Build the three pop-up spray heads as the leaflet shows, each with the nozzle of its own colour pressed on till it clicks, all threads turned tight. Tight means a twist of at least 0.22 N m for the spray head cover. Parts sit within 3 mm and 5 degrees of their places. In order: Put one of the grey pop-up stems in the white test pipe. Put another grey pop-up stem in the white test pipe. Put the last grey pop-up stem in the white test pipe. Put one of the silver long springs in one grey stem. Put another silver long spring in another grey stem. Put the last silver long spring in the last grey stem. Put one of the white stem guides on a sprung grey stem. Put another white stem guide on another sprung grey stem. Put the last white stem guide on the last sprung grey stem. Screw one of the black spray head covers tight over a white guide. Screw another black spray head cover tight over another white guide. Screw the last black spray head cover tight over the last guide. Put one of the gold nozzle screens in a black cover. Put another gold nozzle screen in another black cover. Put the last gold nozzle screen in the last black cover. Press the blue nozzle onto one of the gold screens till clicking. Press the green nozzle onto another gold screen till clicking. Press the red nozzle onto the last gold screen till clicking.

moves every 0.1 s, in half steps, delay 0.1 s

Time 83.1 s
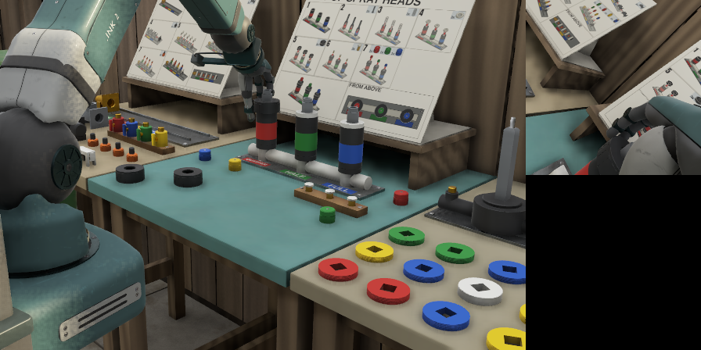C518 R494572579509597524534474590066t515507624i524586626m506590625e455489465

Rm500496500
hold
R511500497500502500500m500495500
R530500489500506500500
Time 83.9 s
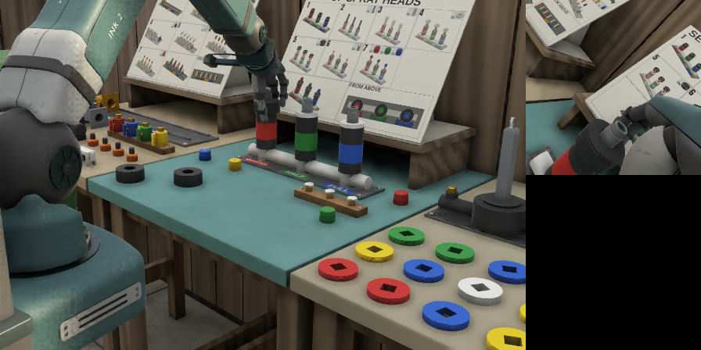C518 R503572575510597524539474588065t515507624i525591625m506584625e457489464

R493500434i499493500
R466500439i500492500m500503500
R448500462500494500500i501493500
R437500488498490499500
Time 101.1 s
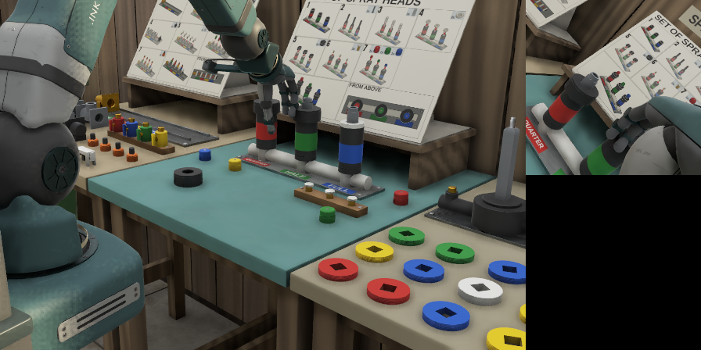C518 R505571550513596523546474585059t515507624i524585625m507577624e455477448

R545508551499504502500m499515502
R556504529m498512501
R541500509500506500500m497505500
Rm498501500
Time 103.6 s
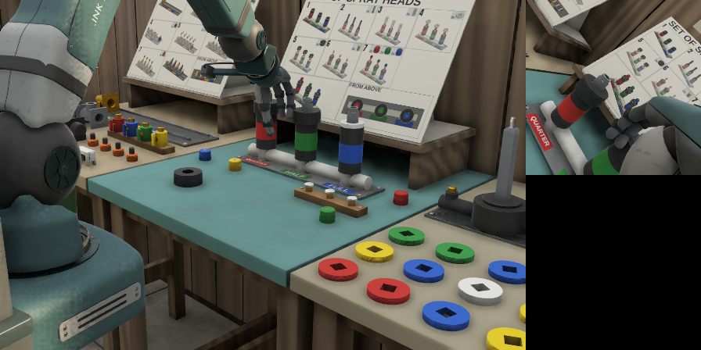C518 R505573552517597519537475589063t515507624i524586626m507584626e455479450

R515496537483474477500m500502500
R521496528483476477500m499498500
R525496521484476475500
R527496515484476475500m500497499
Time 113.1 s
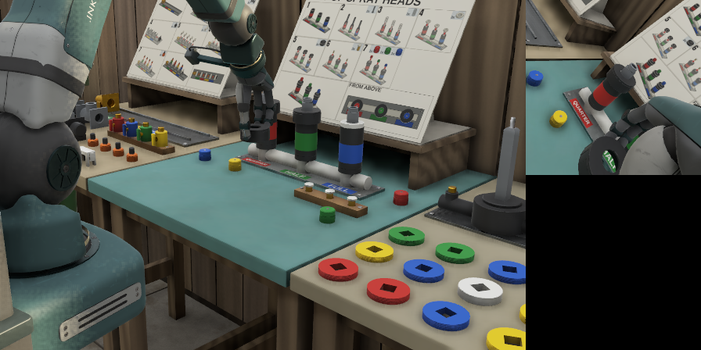C518 R496573542500600500545500589048t515515625i524577626m506578625e452476446

R605446494500518500500
R607448493500516500500
R607452493501516498500
R607458493501516498500
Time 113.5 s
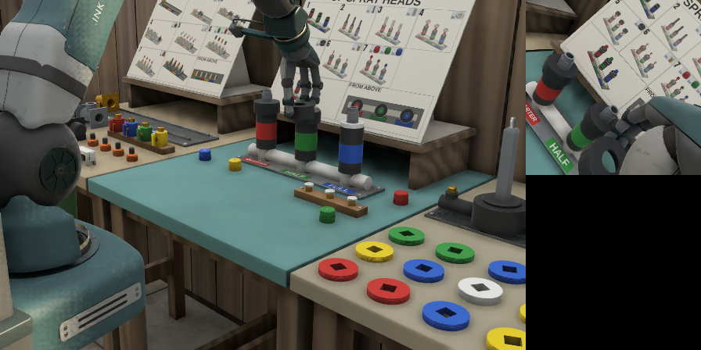C518 R517562541500600500556500583048t515515625i524577626m506578625e458478446

R603466494500514500500
R580488494500510500500
R553506495500506500500
R526510496501504498500
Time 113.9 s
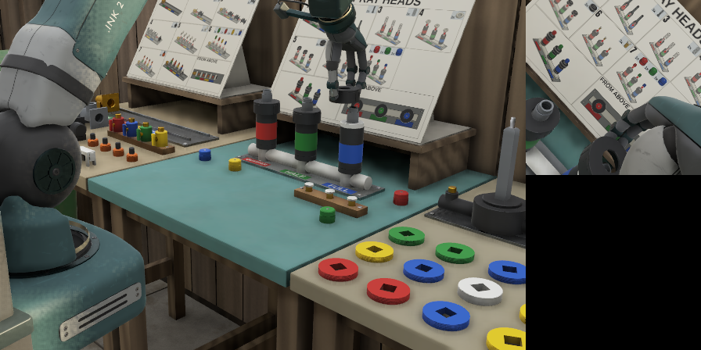C518 R536556539499600500564501577048t515515625i524577626m506578625e466482449

hold
hold
hold
R500500500500502500500
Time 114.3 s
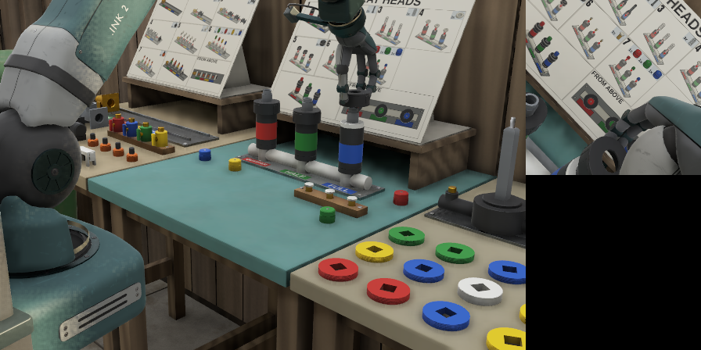C518 R540557539500600500565500576048t515515625i524577626m506578625e468483449

hold
R500502500501504502500
R500502500501504502500
R500502500501504502500
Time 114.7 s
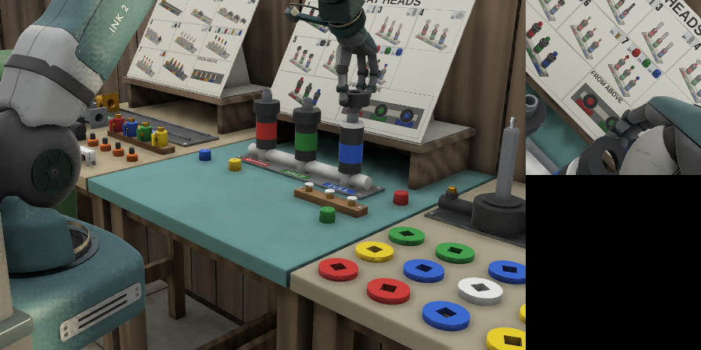C518 R540557539499600501567500575048t515515625i524577626m506578625e468483449

R500502500501504502500
hold
R500504500502502501500
R500508500502502501500
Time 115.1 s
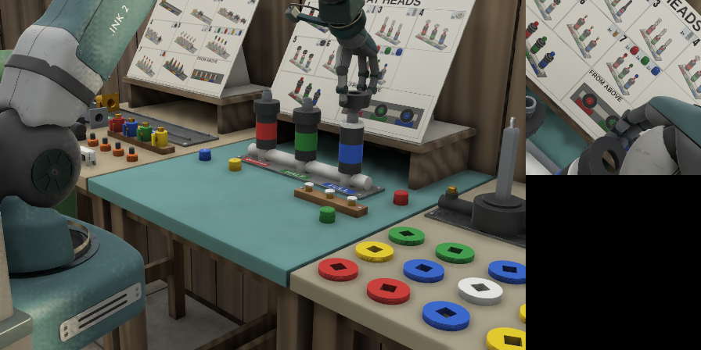C518 R540557539498600502568500573048t515515625i524577626m506578625e468483450

R500516500
R500532500
R500544500
R500546500
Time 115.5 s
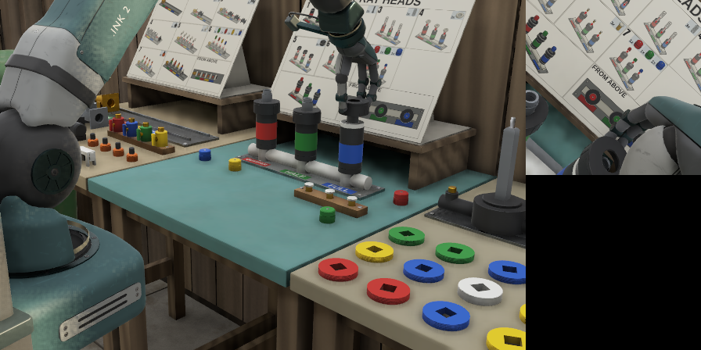C518 R540562539497600502569500573048t515515625i524577626m506578625e468484450

R500536500499502502500
R500520500503506503500
R501508498505510505500
R503504497510518509500
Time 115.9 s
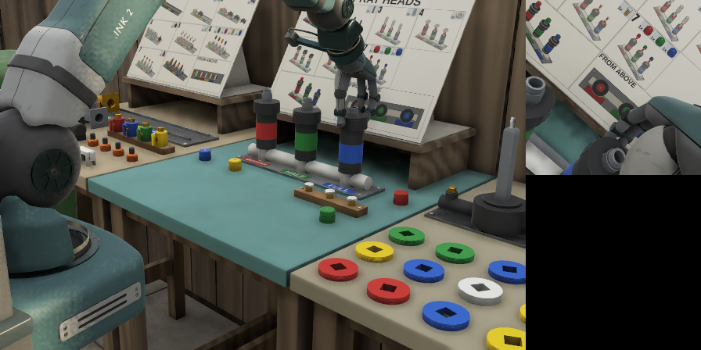C518 R539568539496600504571500571048t515514625i524577626m506578625e470485452

R503504497513526512500
R503504495517530515500
R503504495517530515500
R503504495517528513500
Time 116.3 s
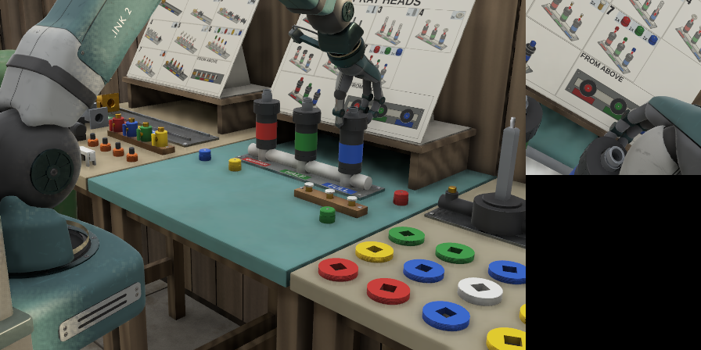C518 R540568539489598515582500557048t515514625i524577626m506577625e469485450

R502504494518526511500
R501504496513518507500
hold
hold
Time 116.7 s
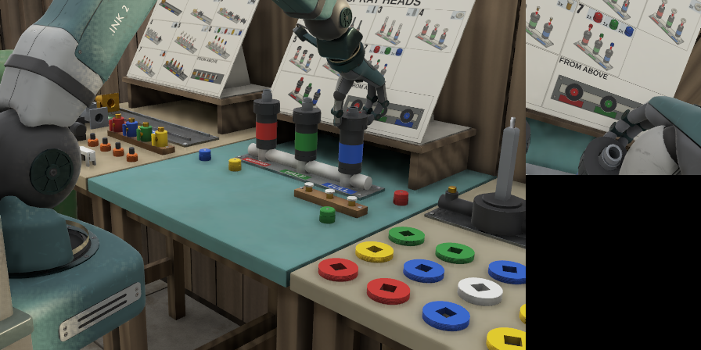C518 R540568539487596526589500545048t516514625i524577626m506577625e469483449

R502502494495486488500t501516497i499492498m500494499
R503502488492474477500t500506500i500497500m500498500
R503504480493474471500t498499500i500501500m500501500
R506506470497478472500t495496500i500502500m500503500
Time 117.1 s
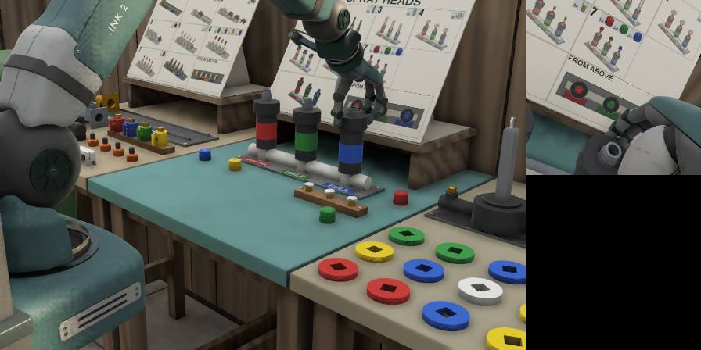C518 R540568538494597521584494555049t521514625i525579626m506578625e468483448

R506508460497480472500t496495500i499503500m500505500
R499506456495482472500t499493500i498506499m500508500
R491508454495484472500t499495500i498505499
R483506454496486476500t499498500
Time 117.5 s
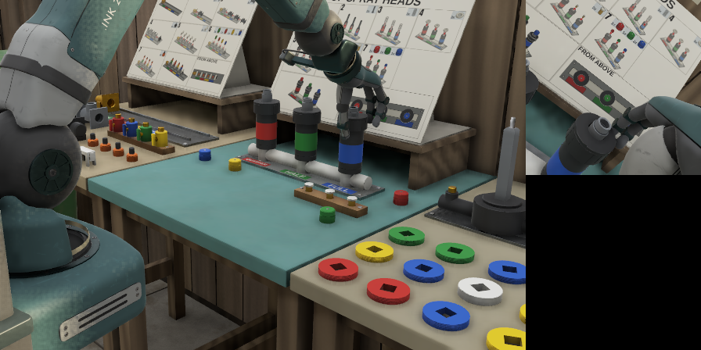C518 R542570530510598519573480565062t516508625i524588626m506584625e466480444

R465504462498490485500i499499500
R447502472500492494500i500496500
R439502494501492498500i501495500
R439502519500490500500i503496500
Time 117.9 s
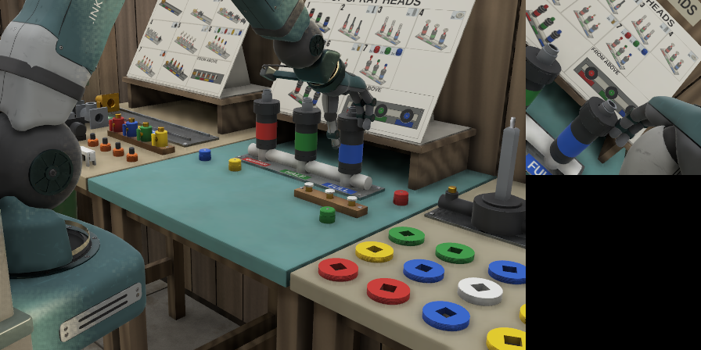C518 R535571522518596519566473570065t515507625i520588625m506586625e461475439

R447502538498488501500
R459502547498488501500i503502501
R476504560498490501500i502502500m501504501
R496506569498492501500i501501500m502509502
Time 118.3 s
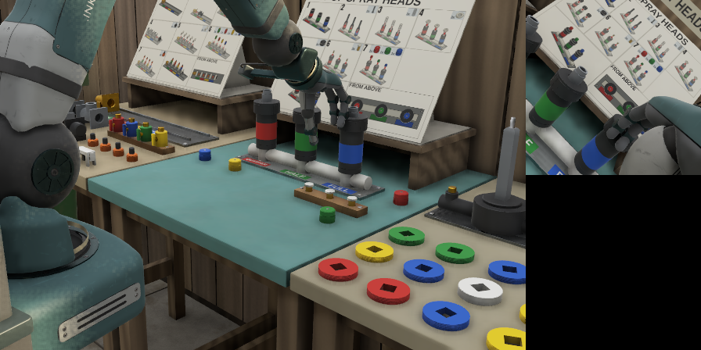C518 R525570528517596521561473575060t515507625i524586625m506578624e458474439

R527508563m501513503
R551508549499502502500i499500500m500516502
R561504520499508502500m499514501
R562502493501510502500m498507500
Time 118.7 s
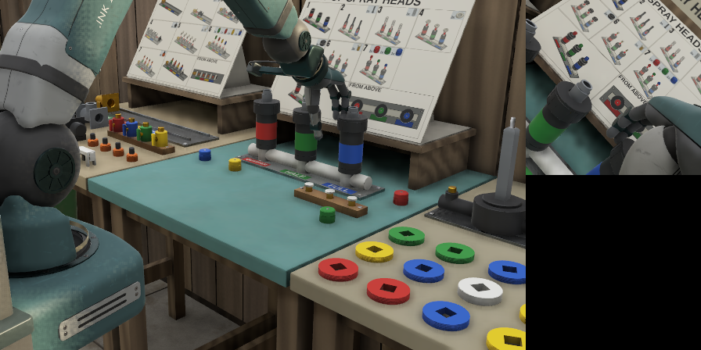C518 R530571540517597520559474576066t515507625i524586625m509590626e462479446

R554500477502512501500m497502500
R544500468500510500500m497497500
R531502452500510500500m499494500
R514500440500508500500m500493500
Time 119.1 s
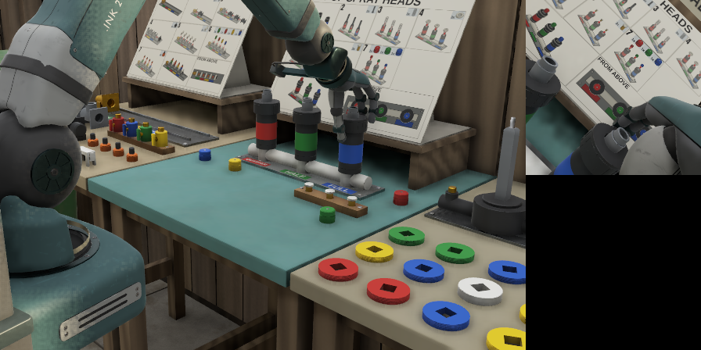C518 R541571535517597519564474572068t515507625i524589625m506592626e466481446

R488500437500506500500i499495501
R462500447i500494501
R444500471500496500500i501493501
R437500496498492499500i502494500
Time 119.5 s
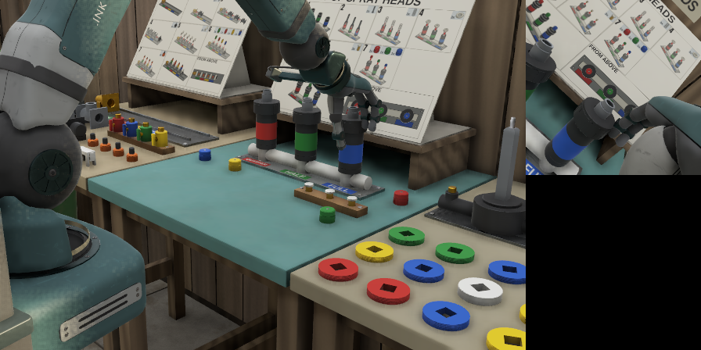C518 R537572523518596519567474569065t515507625i522587626m506587626e463477440

R439502521498488499500
R447504538498488501500i503501500
R463502548499488502500i501503500
R477504562499490502500i500503500m502505500
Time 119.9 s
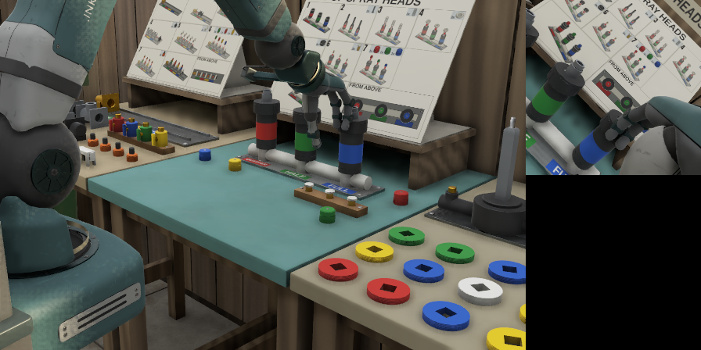C518 R526571526517596520562474574060t515507625i524583626m505581625e458474438

R503508567m502509501
R529508561m501513502
R551508542498502501500i500501500m499515502
R561504520499506502500m499513501
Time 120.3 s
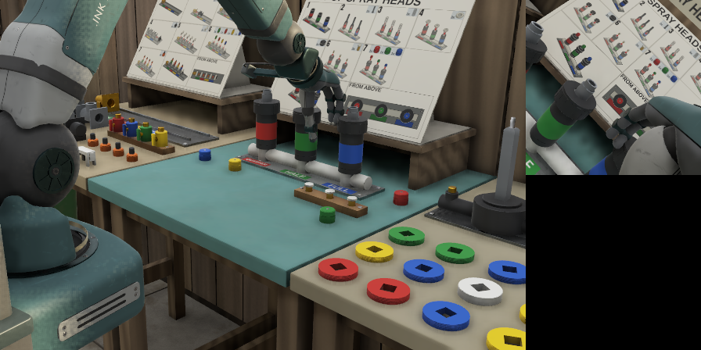C518 R527572539516597521559474577062t515508625i524586626m510584625e460478445

R545502503m497506500
Rm497501500
R502500499m498496500
Rm500494500
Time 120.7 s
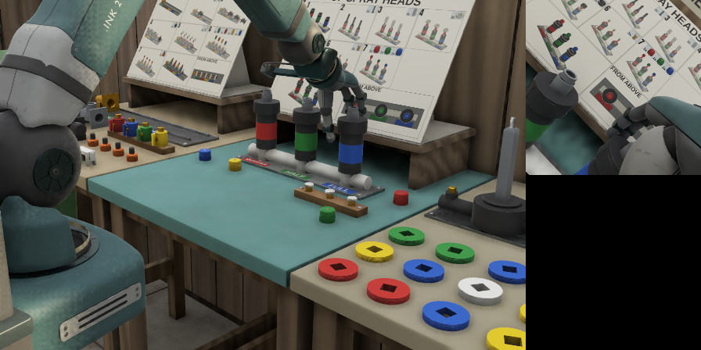C518 R535572539516597520561474575067t515507625i524586626m506593626e465481448

R502500499500500500500m500494500
R515500490500504500500
R531500475500506500500m500496500
R537500460500510500500m500496499
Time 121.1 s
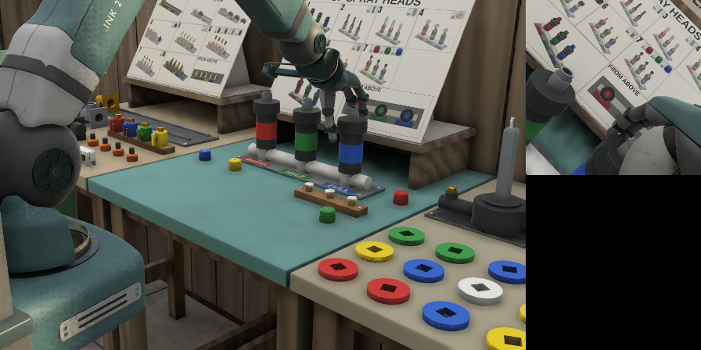C518 R537572538516597520562474574065t515507625i524586626m507589626e465481448

R532500448500510500500m500495499
R511500441500508500500i499496500m500499500
R488500437500506500500i499494500m500501500
R460500446500500500500i499493500
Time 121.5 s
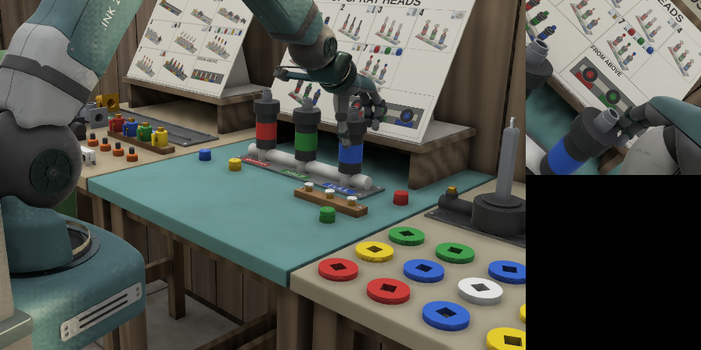C518 R541573528518597519567474570066t515507625i523591625m506585625e466479444

R442500462501496498500i500492500
R436500493500492500500i501494500
R439502521500488500500i501498500
R448502540498486499500i501502500
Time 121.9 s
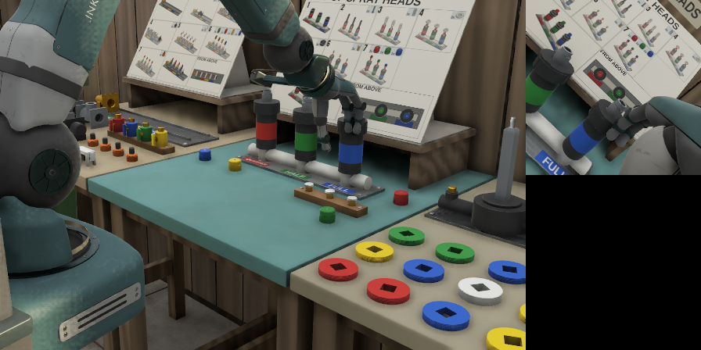C518 R530573523517596520565474572062t515507625i523583625m506586625e460475438

R457500547498486499500i501503500
R474504553493484496500
R493504552487478488500m501505501
R507502545482476483500i500501500m501506501
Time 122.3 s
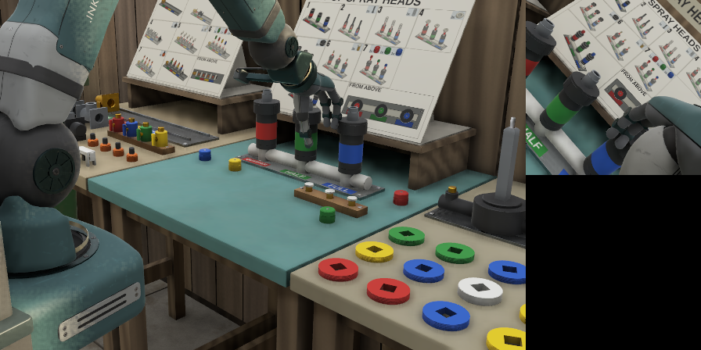C518 R524572532518597519556474579062t515507625i524585625m507583625e458475441

R514500541480476482500m500506501
R519498536480476482500
R523496529478474480500m499499500
R528496520479474478500
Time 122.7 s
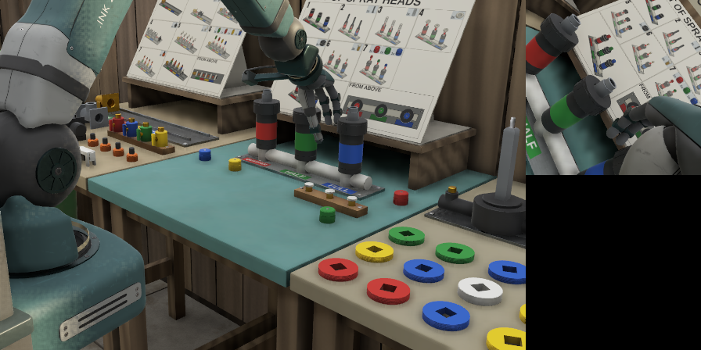C518 R527572539528596509538480590065t515507625i524586625m507588626e461479446

R530496512479476478500
R529496508481476478500
R528496503480476480500
R525496500482478481500
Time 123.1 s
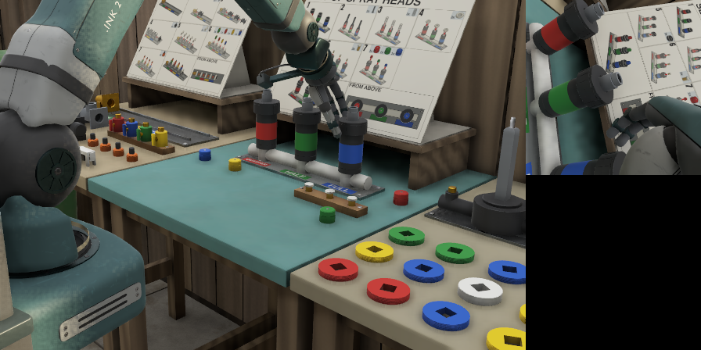C518 R534572541542591501519491598064t515507625i524586625m506587626e464481450

R523496498486482484500
R517498492490488489500
R511500488493494494500
R506500491497496497500
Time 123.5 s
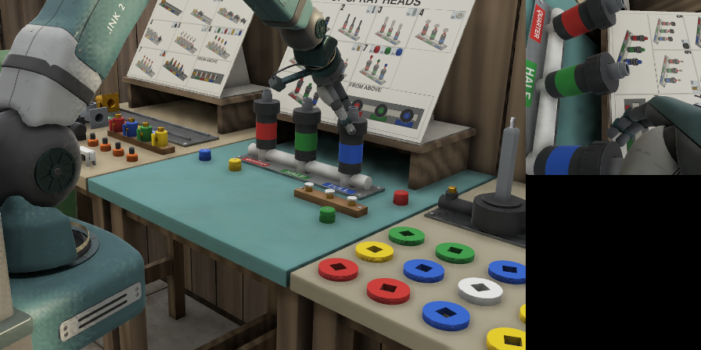C518 R538571540551586497507499600064t515507625i524586625m506587626e465483451

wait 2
R500500500500500500500
Rt500504500i500494500m500495500
hold
Rm500495500
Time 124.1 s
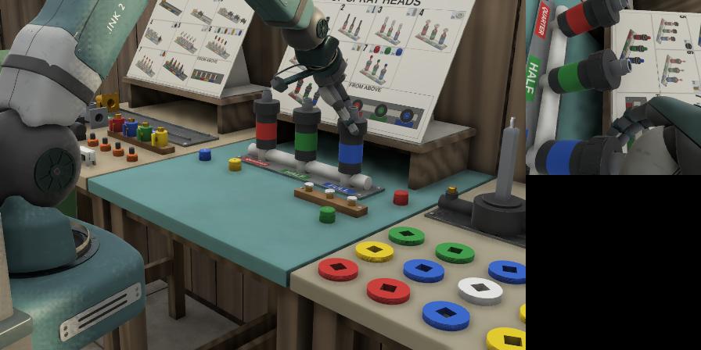C518 R539571539552586497506500600060t515509625i524583625m506585626e465483450

Rt500503500i500495500m500495500
Rt500503499i500495500m500495499
Rt500504500i500495500m500495500
Rt500499500i500501500m500495500
Rt500505500i499498500m500498500
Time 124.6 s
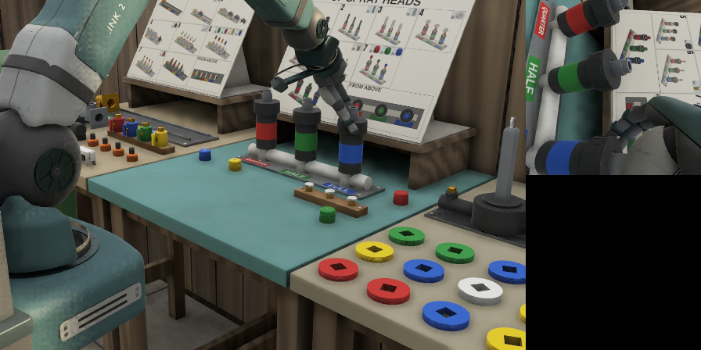C518 R539571539551586497506500600052t515512625i524579625m506578626e465483450

Rt501514498i499494499m500495498
Rt501522496i499489498m500491497
R501500498501504504500t501522496i499488498m500490497
R504498501505520522500t502523496i499487498m500488497
R508496502506540541500
R510494501510550548500
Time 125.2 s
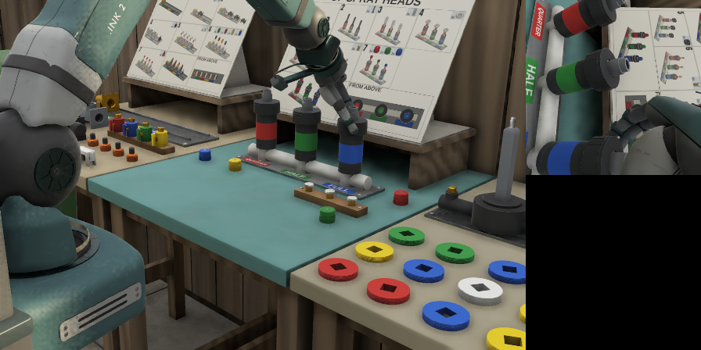C518 R539571539546589495512499599048t514515624i524578625m506577625e466483451

R511496499513554545500
R509496496517554538500
R509496496519554536500t508523496
R510496494522554533500
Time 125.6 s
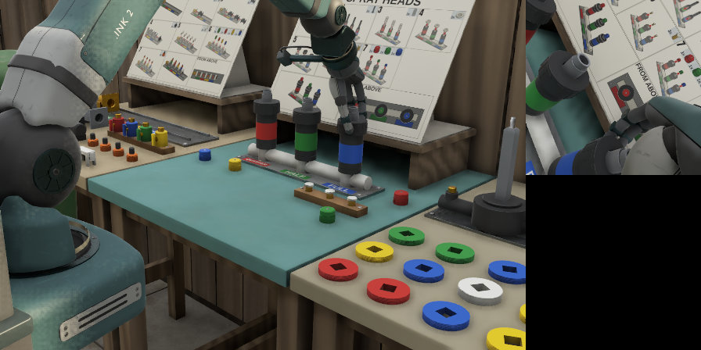C518 R539571539514599493547500588047t509514624i525576625m507577625e469486453

R510496492523556531500t515524496
R509498490528556528500
R509498488530556527500t522524496m498487497
R508500486535556524500
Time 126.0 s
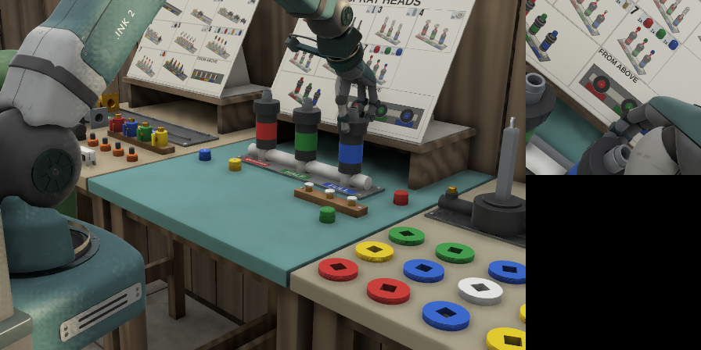C518 R539571540493599509576500565046t501516623i525575625m507578625e470486452

R511502482538554522500t521523496i497490498
R511502480535546517500
R512504478529536514500t512521496m498483496
R510502476528530511500t496519496m499485497
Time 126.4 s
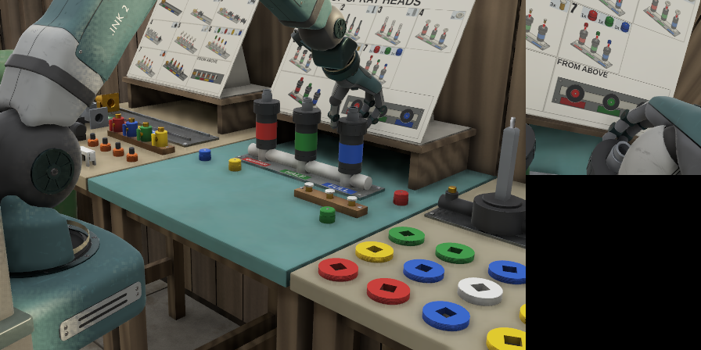C518 R539571541487592536593499537043t521519624i525573625m507580625e468483449

R509502475527528509500t491515497
R508502477519520507500t492516496
hold
hold
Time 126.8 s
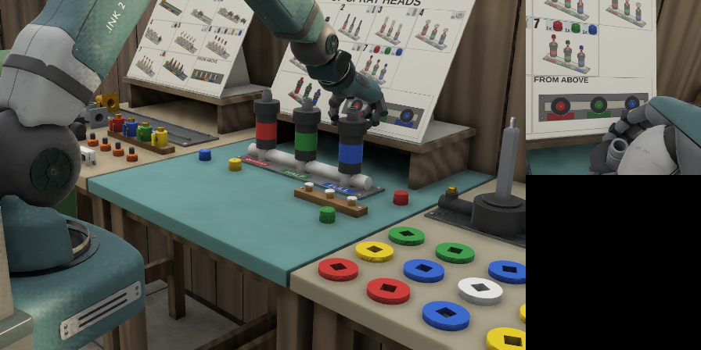C518 R539571541489583554598499521041t522521624i525573625m508580625e467482447

hold
Rt498509499i499496500m499493499
R508504479t500501500i500501500m500501500
Rt500498500i500502500m500502500
R507500483t498497500i499504500m500504500
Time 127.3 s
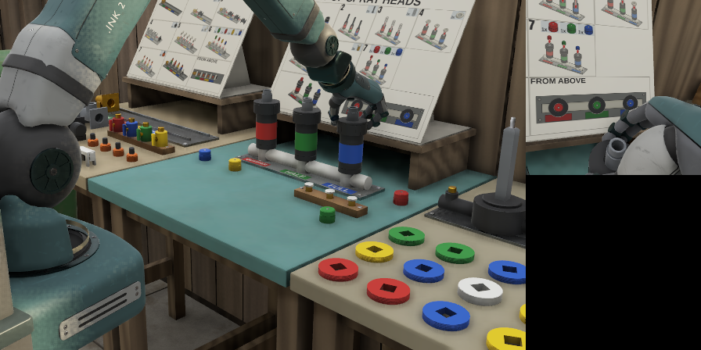C518 R539571540489583555598500520043t524519624i526574626m508580626e467482447

R505480489t493491500i499510500m500510500
R500458494498498499500t489488500i499515499m499510500
R499434496495494497500t488489499i499512499m499506499
R497430497489488493500t493494500i499505500
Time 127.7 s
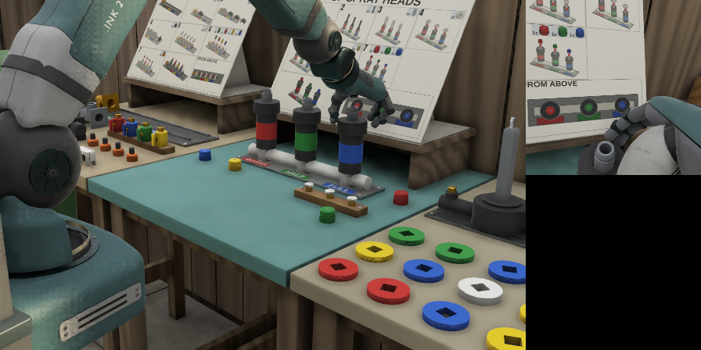C518 R540567538490583555598500518063t520508624i525585626m508588626e466480445

R496442491479478486500t498499500
R498460485471470484500t501502500i500498500
R498470485468466481500
R498476485468464481500
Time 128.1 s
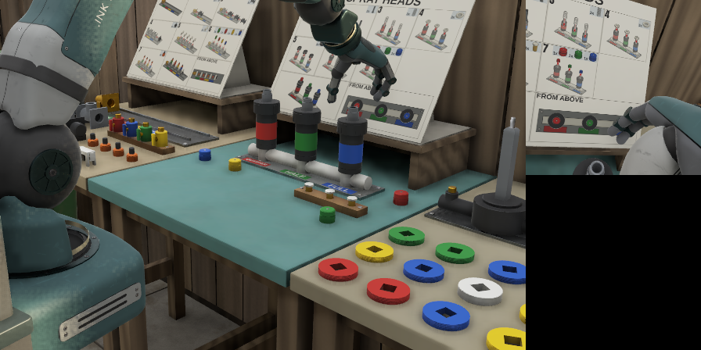C518 R540556535490590541595496532072t514503624i524590626m507590625e463477442

R496480482467464483500
R496482482469464484500
R498484483471464484500
R498488485473466487500
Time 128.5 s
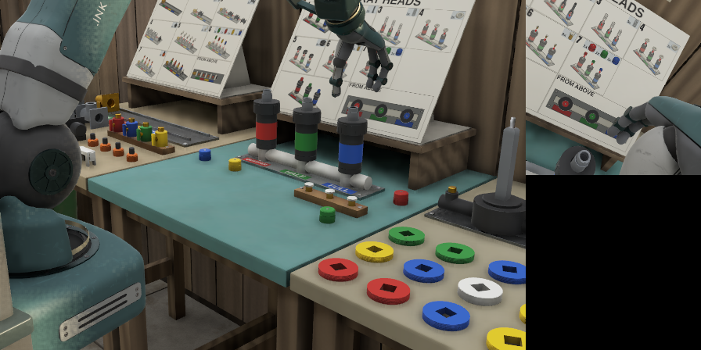C518 R539552531494598517583495556070t515504624i524589625m507590625e463477441

R497496487478472490500
R498504491485480494500
hold
R500502500498498499500
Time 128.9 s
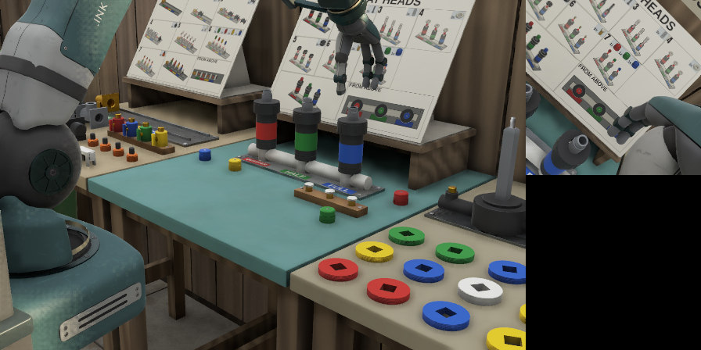C518 R539551528500600501569500572070t515504624i524589625m507590625e463477441

hold
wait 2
Rt500498501i499503501m499494499
Rt500493501i496508501m498475491
Rt500488500i493513500m498461473
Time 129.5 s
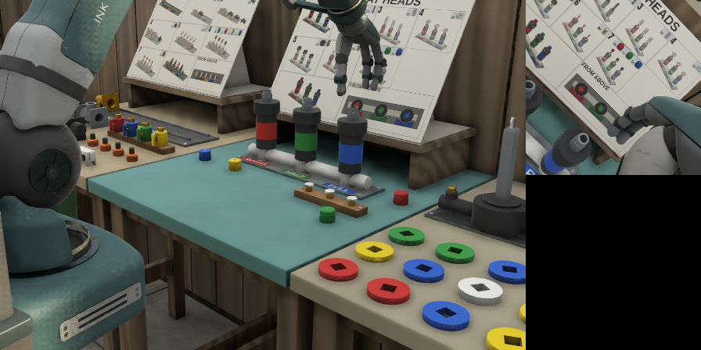C518 R539551528500600500568500573070t515504624i524590625m507589625e463477441

Rt500487498i493513498m500462458
Rt500490498i495508498m500478464
Ri498504499m500493477
Ri498501499m501497493
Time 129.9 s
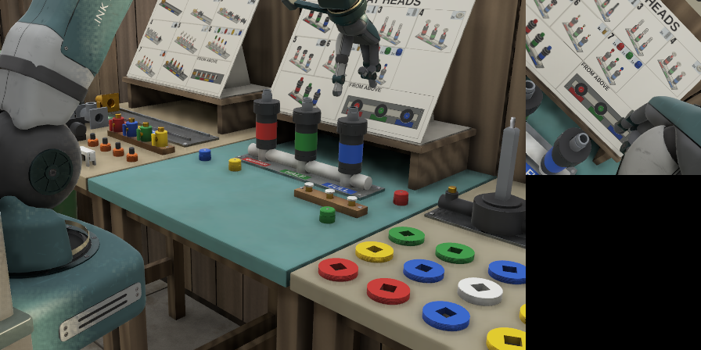C518 R539551528500600500568500573070t515490624i517605624m505545586e463477441

Rm501499494
R499502498t500510501i499495501
R497518487t500512502i500488501
R499538473500502500500t500515501m500500499
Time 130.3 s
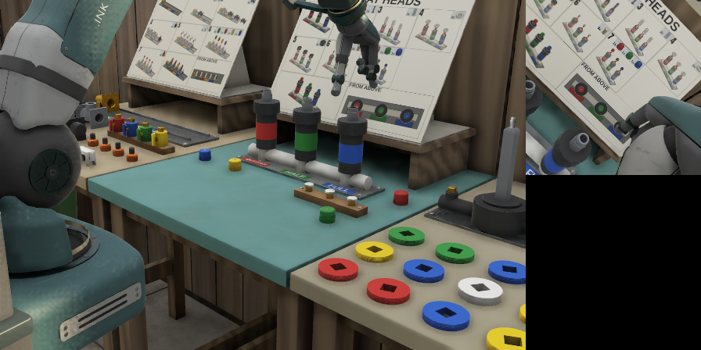C518 R539551528500600500568500573068t515489623i515601625m506543575e463477441

R499564458500506500500t500512500
R497586450500506500500t500511500i500494499
R496600445500506500500t500511500i500491500
R496604443500506500500t500512500i500490500
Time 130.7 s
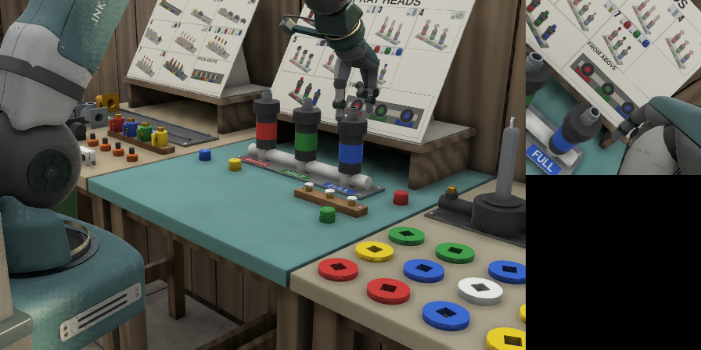C518 R538563520500600500571500571045t515506625i515589626m506543574e463476439

R498604446500508500500t500510500i500489500
R499598450500506500500t500509500i500489500
R499578463500504500500t500501499i500497499
R500554475500504500500t501509498i501490498m500500498
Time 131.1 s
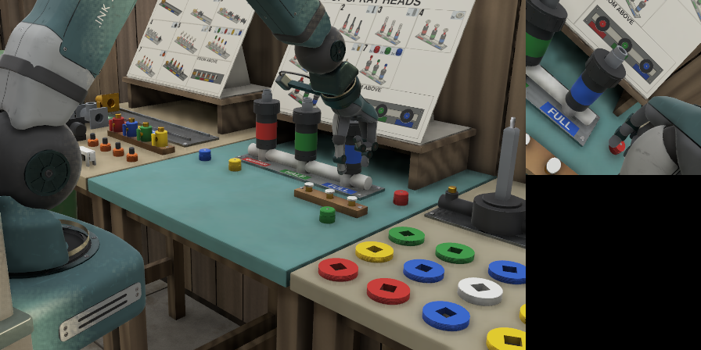C518 R537584510500600500574500567026t515518625i515576626m506543574e466478440

R501528488500502500500t500499500i500498500m500501500
R500510494t501507499i501490499m500500499
Rt499499501i499501501m500500501
R500498500t500507499i500494499m500500499
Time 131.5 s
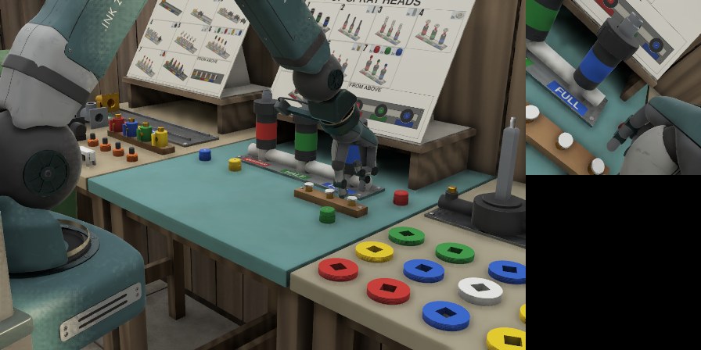C518 R537592506500600500575500566020t515522624i516570625m506544574e469480441

Rt500498501i499504501m500500501
hold
hold
hold
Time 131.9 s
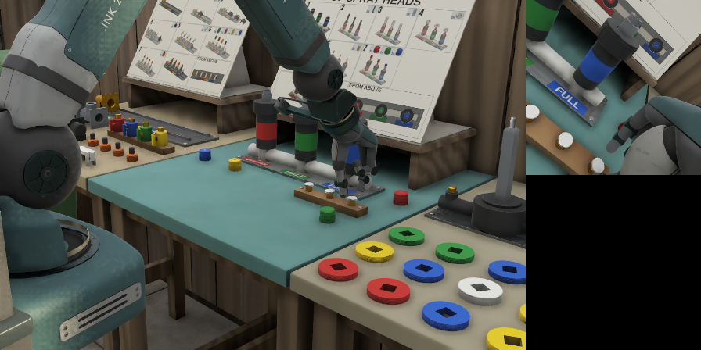C518 R537591506500600500575500566018t515524624i515570626m506544574e469480441

hold
R499514502t500506500i500493500
R499526502
R499522502t500506500i500493500
Rt500505500i501493500
